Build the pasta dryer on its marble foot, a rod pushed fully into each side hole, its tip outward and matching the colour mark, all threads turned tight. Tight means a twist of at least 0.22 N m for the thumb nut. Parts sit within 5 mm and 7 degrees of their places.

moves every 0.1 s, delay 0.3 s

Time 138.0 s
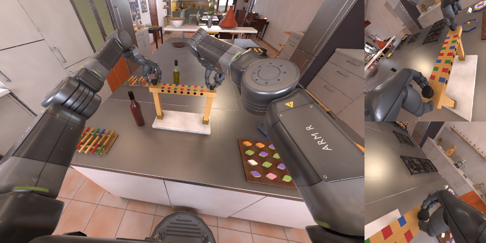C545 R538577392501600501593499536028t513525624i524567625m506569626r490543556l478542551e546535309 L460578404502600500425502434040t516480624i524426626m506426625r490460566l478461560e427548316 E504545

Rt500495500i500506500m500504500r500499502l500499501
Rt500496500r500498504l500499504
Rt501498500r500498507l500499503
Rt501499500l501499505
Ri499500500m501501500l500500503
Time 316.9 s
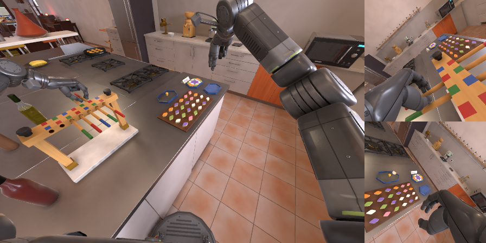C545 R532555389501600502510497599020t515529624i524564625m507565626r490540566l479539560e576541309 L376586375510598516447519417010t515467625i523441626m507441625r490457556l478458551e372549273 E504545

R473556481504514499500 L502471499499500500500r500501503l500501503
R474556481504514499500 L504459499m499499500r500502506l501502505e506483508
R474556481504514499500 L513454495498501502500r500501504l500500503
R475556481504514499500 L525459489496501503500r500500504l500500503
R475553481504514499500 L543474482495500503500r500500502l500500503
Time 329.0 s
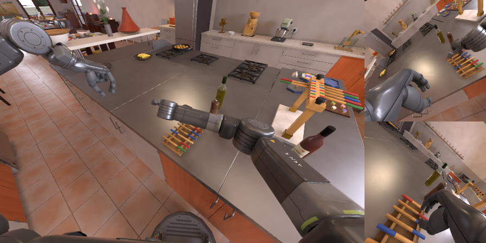C545 R503619370511598515560481578020t515529624i524564625m507565626r490540566l479539560e555576309 L424565355500600500445500417019t515471624i524436625m506436625r490460566l479461559e373538271 E504545

R501520498
R501510498
hold
R500499499500500500500
hold
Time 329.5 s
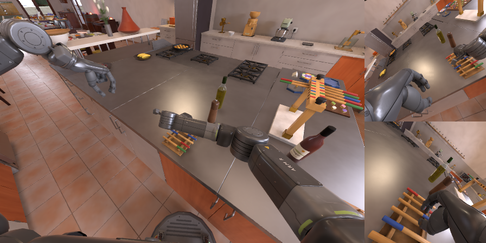C545 R503632369511598515560481578020t515529624i524564625m507565626r490540566l479539560e554583306 L424565355500600500445500417019t515471624i524436625m506436625r490460566l479461559e373538271 E504545

hold
R501509500
R500520500e493506497
R500525500e492508496
R501520499e493508497
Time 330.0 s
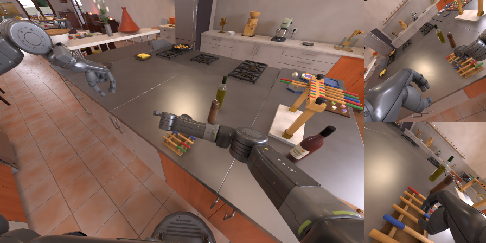C545 R503633369512598515560481578020t515529624i524564625m507565626r490540566l479539560e553584306 L424565355500600500445500417019t515471624i524436625m506436625r490460566l479461559e373538271 E504545

R502513499e496506498
hold
hold
R501499499
Rt500505500i500497501m500494500
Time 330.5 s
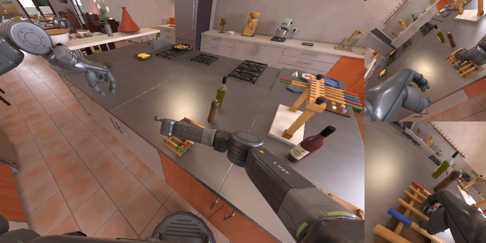C545 R503643369512598515560481578020t515529624i524564625m507565626r490540566l479539560e551587304 L424565355500600500445500417019t515471624i524436625m506436625r490460566l479461559e373538271 E504545

R501500499500501500500
Rt500505500i500495500m500494500
Rt500504500i500494500m500494500
Rt500502500i500494500m500499500
Rt500499500i500494500
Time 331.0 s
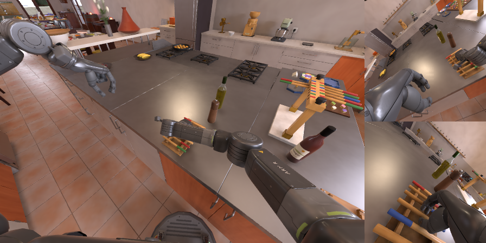C545 R503644369512598515560481578014t515533624i524563626m507560626r490540566l479539560e551587304 L424565355500600500445500417019t515471624i524436625m506436625r490460566l479461559e373538271 E504545

Rt500504499i500498499m499496498
Rt500510497i499497498m499493497r500500498l500500498
Rt501515495i498495497m499492497r500500497l501500497
Rt501515495i498494498r500500497
Rr500500497l501501497
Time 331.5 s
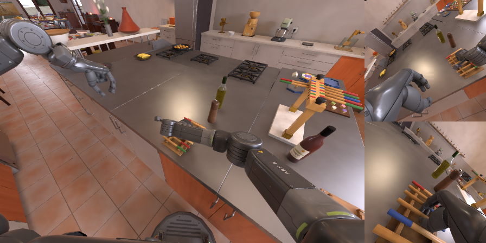C545 R503644369512598515560481577009t515533625i524557626m506558626r490540566l479539560e551587304 L424565355500600500445500417019t515471624i524436625m506436625r490460566l479461559e373538271 E504545

Rt501513496m500492497r500500497
Rr500500497l500500498
Rr500500497l500500498
hold
Rt501510497i499495498m500494497
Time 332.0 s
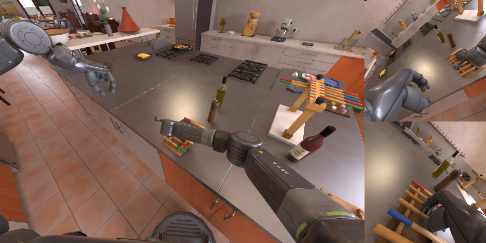C545 R503644369512598515560481577007t515535624i523557626m506557626r490540561l479540555e551588304 L424565355500600500445500417019t515471624i524436625m506436625r490460566l479461559e373538271 E504545

Rt500503499i500498499m500498499r500500501
Rt500499500i500501500m500501500l500500501
Rt500499500i500502500m500501500
Rt500498500i500502500m500502500
Rt500498500i500502500m500502500
Rt500495500i500505500m500507500r500500501l500500501
Rt500497500m500505499r500500502l501499502
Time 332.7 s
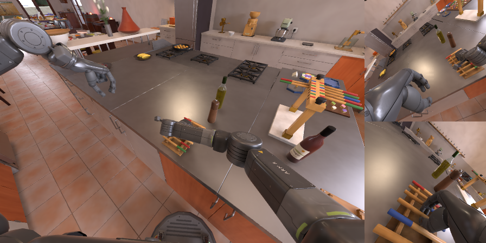C545 R503644369512598515560481577010t515533624i523559626m506559626r490540560l478540554e551587304 L424565355500600500445500417019t515471624i524436625m506436625r490460566l479461559e373538271 E504545

Rl501499504
Rr500500502
Rr500500502l500500502
Rr500500502l500500502
Rr500500502l500500501
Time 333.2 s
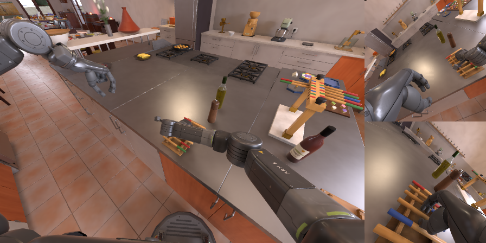C545 R503644369512598515560481577020t515530624i523564626m507564625r490540562l479539557e551588304 L424565355500600500445500417019t515471624i524436625m506436625r490460566l479461559e373538271 E504545

hold
R501499499t500503500i500497500m500497500r500500501
R501500499t500505500i500495500m500495500
Rt500505500i500494500m500495500
Rt500505500i500494500m500495500
Rt500505500i500494500m500495500
Rt500501500i500498500m500499500
Rt501506498i499496498m500498498
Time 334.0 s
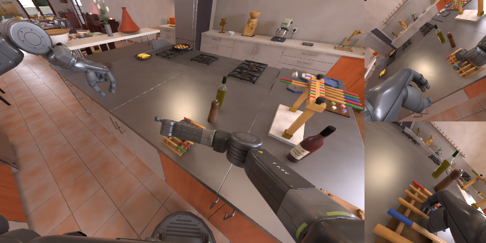C545 R503644369512598515560481577011t515534625i523559626m507560625r491540565l479539559e551588304 L424565355500600500445500417019t515471624i524436625m506436625r490460566l479461559e373538271 E504545

Rt501511496i499495497m499496497r500501498l500500498
Rt501514495i499493497m499494497r500500497l501500497
hold
Ri499492498r499500497l501501497
Rr499500497
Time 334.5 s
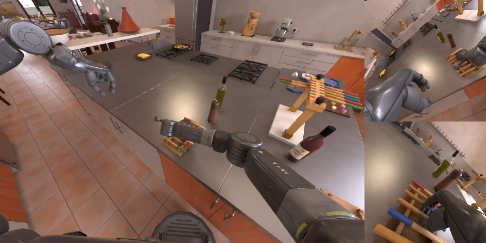C545 R503644369512598515560481577008t515535625i524558626m506558625r491540565l479539559e551588304 L424565355500600500445500417019t515471624i524436625m506436625r490460566l479461559e373538271 E504545

Ri498492497l500500498
Rr500501497l500500498
R501495499 L505502499
R501489499r500501497l500501498 L510508498
R504480498 L521518498501501499500
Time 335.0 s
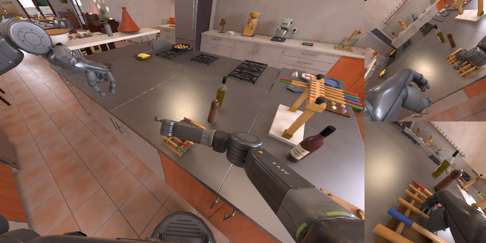C545 R503644369512598515560481577007t515536624i524557626m506558625r490540560l479540555e551588304 L424565355500600500445500417019t515471624i524436625m506436625r490460566l479461559e373538271 E504545

R511473496 L532530498503501498500
R525471493t502513496r500501499l500501499 L540539499503501498500
R542475488e547491501 L544543498503501498500
R557480484e559493496 L547544498503502498500
R565484482r500501499e565493490 L547544498504502498500
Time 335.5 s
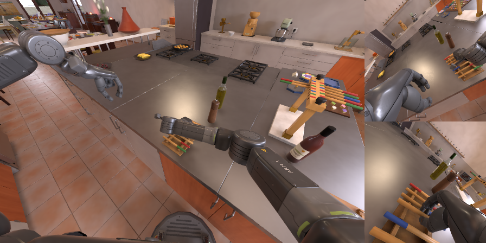C545 R505636369512598515560481577007t514535624i524557625m506558625r490541557l478541552e558585306 L434574355502600502444503417019t515471624i524436625m506436625r490460566l479461559e374540274 E504545

R567486481e564493484 L546543498504501498500
R568486481e564491478 L545544498503501498500
R567485481e562489473 L545545498503501498500
R568486481e560487468 L545545498504502497500
R568486481e557485463 L546545498504502497500
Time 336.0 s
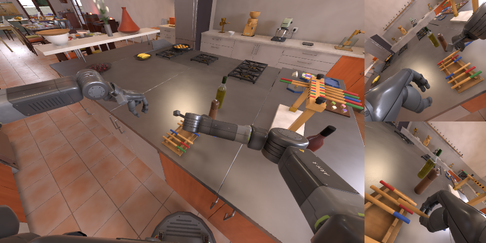C545 R531628362511598515560481577007t514535624i524557625m506558625r490542556l478541551e583582302 L454595355505600507442508419019t515471624i524436625m506436625r490460566l479461559e377543282 E504545

R567486480e553483459 L545544498504501498500
R565486481e549482455 L544542498503501498500
R563486482e543482453 L541540499503501498500
R554488485e534484457 L534533499503501498500
R538491488e522487469 L522523499
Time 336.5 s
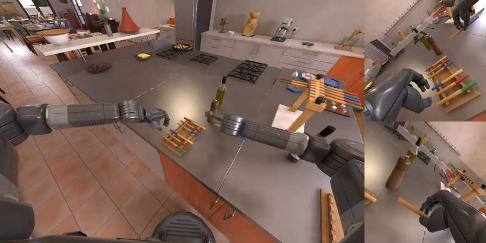C545 R565621353511598515560481577007t514535624i524557625m506558625r490542556l478541551e612575285 L477618355509599512441515421019t515471624i524436625m506436625r490460566l479461559e389554297 E504545

R521494493e512493482 L511512500502500499500
R508497497 L503504500
hold
hold
hold
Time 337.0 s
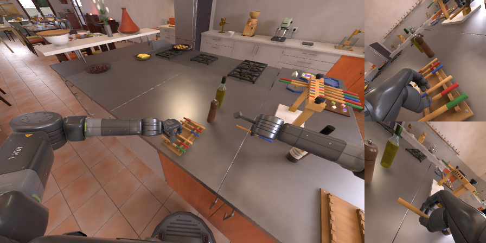C545 R588616346511598515560481577007t514535624i524557625m506558625r490542556l478541551e627568268 L491633356511598515440518422019t515471624i524436625m506436625r490460566l479461559e399567304 E504545

hold
hold
R498498499 L498499499
R497498499 L497499500
hold
R498499499
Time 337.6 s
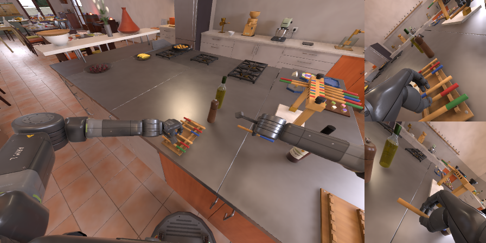C545 R589616346512598515560481577007t514535624i524557625m506558625r490542556l478541551e627568267 L492633356511598515440519422019t515471624i524436625m506436625r490460566l479461559e400567304 E504545

hold
R499499499
L499500499
L500509499
L500520499
L500524499
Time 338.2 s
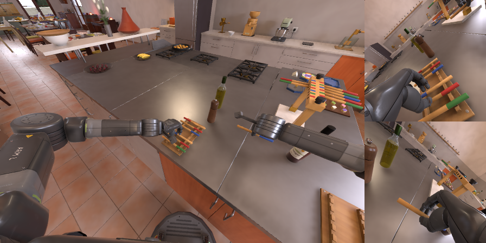C545 R588616346512598515560481577007t514535624i524557625m506558625r490542556l478541551e627568267 L491633356511598515440519422019t515471624i524436625m506436625r490460566l479461559e399567304 E504545

L499521499
L499513499
L500506498
L500500499500500500500
hold
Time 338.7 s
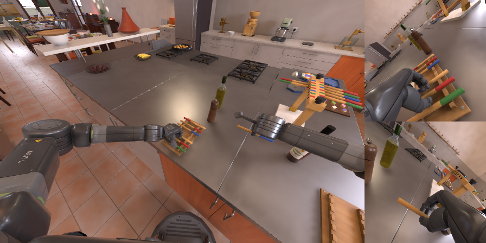C545 R588616346512598515560481577007t514535624i524557625m506558625r490542556l478541551e627568267 L491643356511598515440519422019t515471624i524436625m506436625r490460566l479461559e401573303 E504545

hold
Lt500497500i500502500m500502500
L499500499t500494500i500505500m500505500
Li500505500
Lt500495500i500506500m500505500
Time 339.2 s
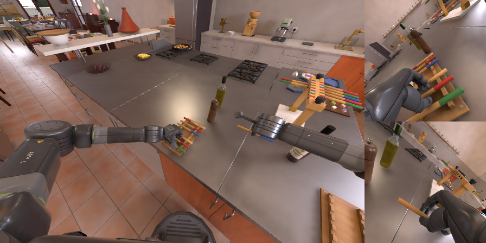C545 R588616346512598515560481577007t514535624i524557625m506558625r490542556l478541551e627568268 L491643356511598515440519422019t515471624i524436625m506436625r490460566l479461559e401574303 E504545

Li500506500m500505500
Lt500497499i500502499m500501499
Lt501492497i499503498m500502498r500500499l500500499
Lt502486495i499504497m500504497r500500497l500500497
Lt502486495i499505498m500505498
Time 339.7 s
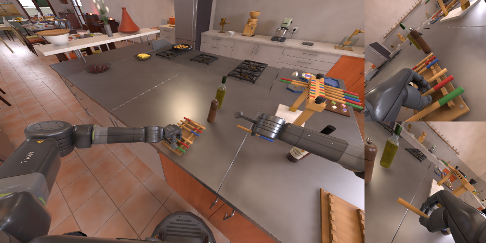C545 R588616346512598515560481577007t514535624i524557625m506558625r490542556l478541551e627568268 L491644356511598515440519422009t515466625i524442626m506442626r490460566l479461559e401574303 E504545

Li499506498r500500497l501499497
Lt501488496r500500497
Li498507498m499506498r500500497l501499498
Lr500500497l500500498
hold
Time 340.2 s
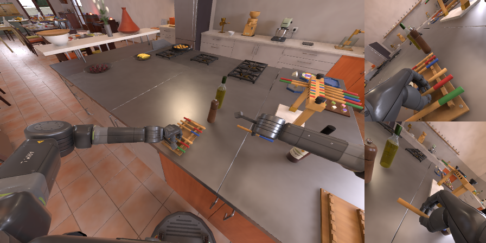C545 R588616346512598515560481577007t514535624i524557625m506558625r490542556l478541551e627568268 L491644356511598515440519422007t515464624i524441625m506441625r490460562l479460555e401574303 E504545

Lm500506497r500499497l500500498 E493500
E470500
E439500
Lr499499499l500499499 E410500
E397500
E405500
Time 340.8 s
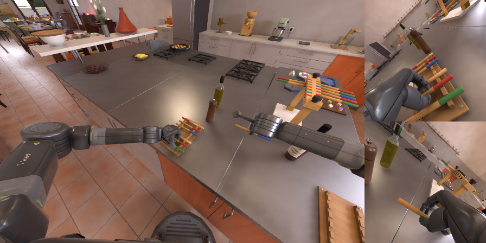C545 R584616349511598515558481579007t514535624i524557625m506558625r490542556l478541551e626568272 L487644355511598516443519420007t515464624i523442625m506442625r491459558l479460552e399574300 E502545

Lr500499499l500499499 E433500
hold
hold
hold
hold
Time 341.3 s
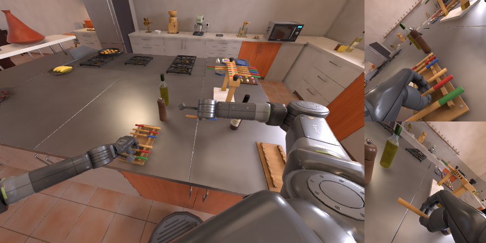C545 R521616374503598519516481597007t514535624i524557625m506558625r490542556l478541551e593568324 L431644336503598519485519403007t515464624i523442625m506442625r490458557l478459551e378574247 E475545

hold
hold
R504490502 L500493499
R509480506 L500487499e498489502
R517463512 L500479499
R524452516 L500475498
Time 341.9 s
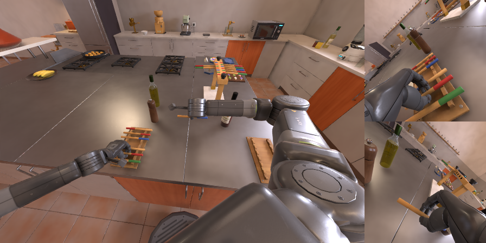C545 R513616375502598519511481598007t514535624i524557625m506558625r490542556l478541551e588568329 L426644332502598519490519402007t515464624i523442625m506442625r490458556l478458551e377574240 E472545

R528443519 L500478499
R529440520 L499485499
R529440520t503513496i498492497m500495498e513479492 L500493499
R528441520
R529440521501501500500
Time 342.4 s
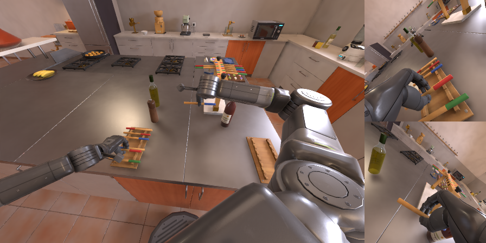C545 R523595383502598519511481598007t514535624i524557625m506558625r490542556l478541551e594561325 L426634332502598519490519402007t515464624i523442625m506442625r490458556l478458551e375568240 E472545

R530444521
R536454524
R541468528
R547482534
R552492538501501499500
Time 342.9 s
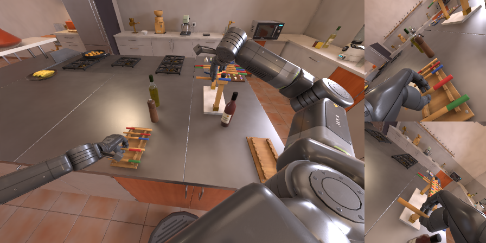C545 R541564396502598519511481598007t515535624i523557625m506558625r490542556l478541551e599551322 L426633332502598519490519402007t515464624i523442625m506442625r490458556l478458551e375567240 E472545

R554498540e502497498
R555499540e499496501
R555499540e494496505
R553501539
R550504537
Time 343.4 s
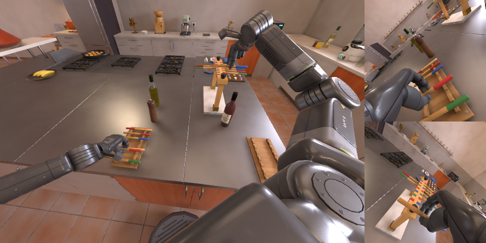C545 R564560414502598519512481598007t515535624i523557625m506558625r490542556l478541551e600551321 L426633332502598519490519402007t515464624i523442625m506442625r490458556l478458551e375567240 E472545

R544510532501501499500 Lt500489497r500499499
R531527522
R517542513
R507551505
R502547500
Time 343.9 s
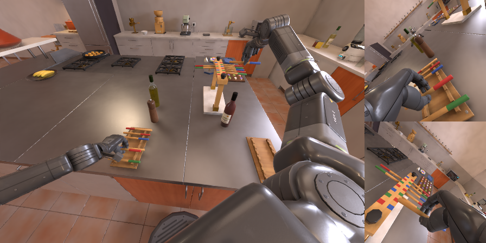C545 R589563432502598519512481597007t515535624i523557625m506558625r490542556l478541551e593548326 L426633332502598519490519402007t515465624i523442625m506442625r490457556l478458551e375567240 E472545

R499535498
R499519498
R498507498 Lt501487496i500505498m500505498
hold
hold
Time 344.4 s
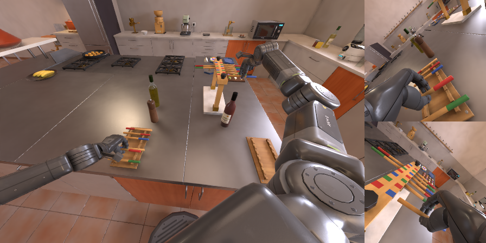C545 R592585435503598519513481597007t515535624i523557625m506558625r490542556l478541551e595556325 L425633332502598519490519402007t514465624i523442625m506442625r490457555l478458551e374567240 E472545

hold
hold
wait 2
R499497498
hold
hold
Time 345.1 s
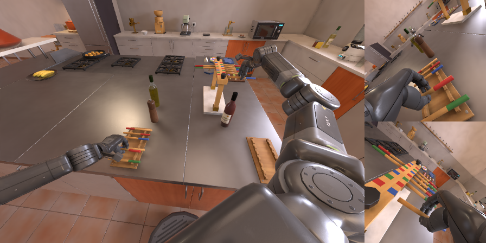C545 R592586435503598519513481597007t515535624i523557625m506558625r490542556l478541551e595557324 L425633332502598519490519402007t514464624i524442625m507442625r490457555l478458551e375567240 E472545

hold
R498498498t501513495
R496498498500500501500
R494498499
R493498499 Lt502488496
R493498499
R493498499
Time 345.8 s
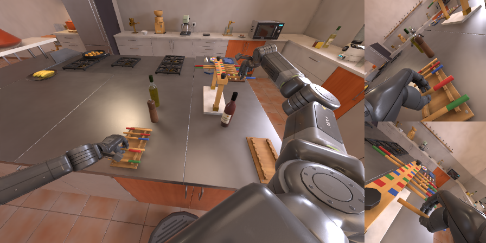C545 R591586435503598519513481597007t514536624i523557625m506558625r490542556l478541551e595557324 L426633332502598519490519402007t514464624i524442625m507442625r490457555l478458551e375567240 E472545

R494498499
R494498499e498497503
R493498499e498496503
R493498499
R493498499
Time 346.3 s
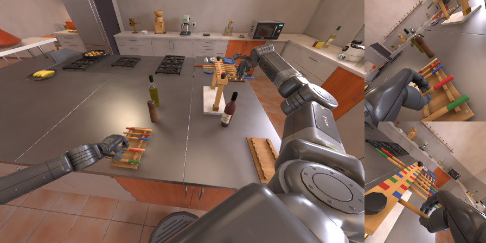C545 R588586435502598519513481597007t514536624i523557625m506558625r490542556l478541551e595557325 L426633332502598519490519402007t515464624i524442625m507442625r490457555l478458551e375567240 E472545

R494499499
R493498499
R494498498
R493498498
R494498499
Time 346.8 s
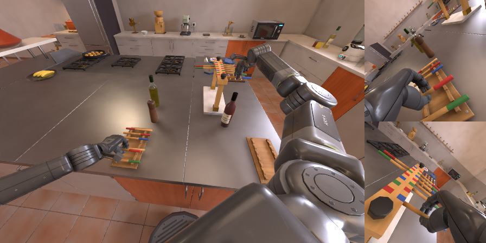C545 R585586435502598519513481597007t514536624i523557625m506558625r490542556l478541551e594556326 L426634332502598519490519402007t515464624i524442625m507442625r490457555l478458551e375567240 E472545

hold
R499498499
R500498498
hold
hold
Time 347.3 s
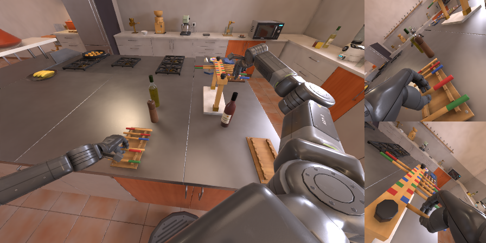C545 R583586436502598519513481597007t514536624i523557625m506558625r490542556l478541551e593556326 L426634332502598519490519402007t515464624i524442625m507442625r490457555l478458551e375567240 E472545

Rt502511497i499493498 L493495490499500500500
Rt501505499i500497499m500498499 L486491479497499500500
Rt500499500i500501500m500501500 L476484464496498500500
L469480452494498500500e482475455
Rt500499500i500502500m500502500 L463476444493497501500e484469448
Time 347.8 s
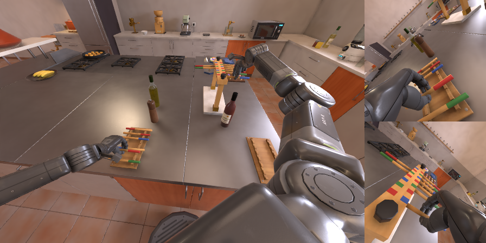C545 R583587436502598519513481597007t514535624i523557626m506558625r490542556l478541551e593556326 L424633330502598518490518402007t515464624i524442625m507442625r490457555l478458551e374567239 E472545

R500496498t500498500i500502500m500502500 L462476442492497501500
R500492499t500497500i500504500m500504500 L463476443492497500500
R499486499i500504500r500499502l500500501 L466478448492498500500
R495476497t501498500r500499504 L473483460494498500500
R489467494m500501500l501498505 L482489473496499500500
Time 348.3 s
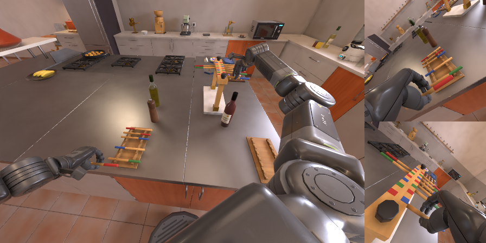C545 R583585436502598519513481597013t514533624i523560626m506561625r490542556l478541551e593556326 L408622305500600507495507400007t515464624i524442625m507442625r490457555l478458551e367554216 E472545

R476462490r500499506l500499503 L491494486
R462462485l501498504
R452463481t500499500r500499505l501498503e495487503
R447463478r500500502l501499503
R446463478499499500500r500500502
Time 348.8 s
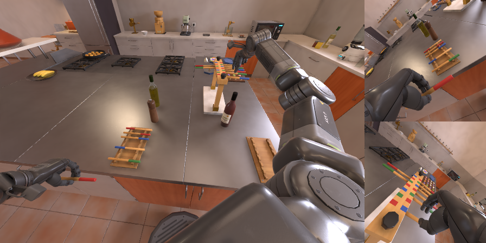C545 R576572433502598519513481597018t515530624i523564626m506564625r490541562l478540555e592553328 L398616290500600500497500400007t515464624i524442625m507442625r490457555l478458551e367551195 E472545

R445464477
R445465477l500500501
R444468477 Lt502487496
R442475477e473486511
R441484476e473488510
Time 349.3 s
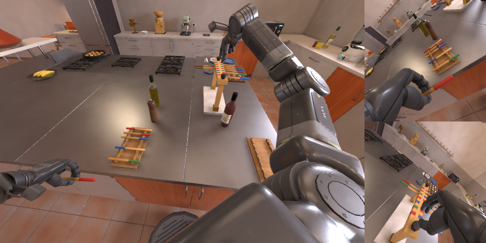C545 R550554423502598519512481597019t515529624i523564626m506564625r490540566l479539559e587547331 L398616290500600500497500400007t515464624i524442625m507442625r490457555l478458551e367551195 E472545

R438492475e472491509
R438497474
R437499474
R437499474
R437499474500499500500
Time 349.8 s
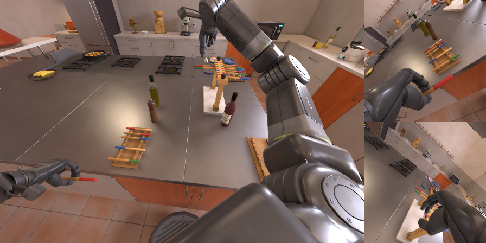C545 R517545410502598519512481597019t515529624i523564626m506564625r490540566l479539559e570541337 L398616290500600500497500400007t515464624i524442625m507442625r490457555l478458551e367551195 E472545

R438499474e457491504
R441504475
R446511477
R454527481
R461542484
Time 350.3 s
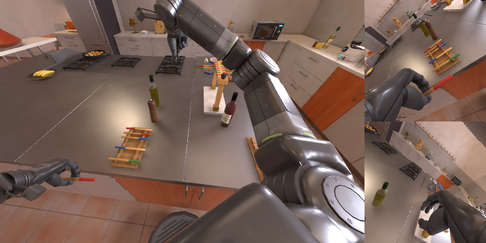C545 R488546398502598519511481598019t515529624i523564626m506564625r490540566l479539559e553538340 L398616290500600500497500400007t515464624i524442625m507442625r490457555l478458551e368551195 E472545

R468552487
R470556488e484526500
R471558488 Le500499501
R472558487
R470556486
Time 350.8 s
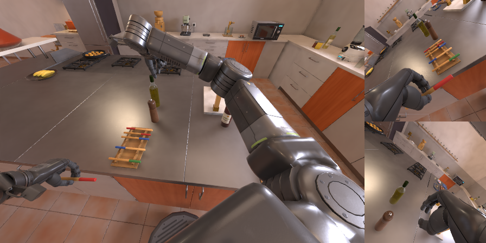C545 R466564390502598519511481598019t515529624i523564626m506564625r490540566l479539559e538545341 L398616290500600500497500400007t515464624i524442625m507442625r490457555l478458551e368551195 E472545

R471560487500499500500
R471558488
R471557488
R471558487
R471557487
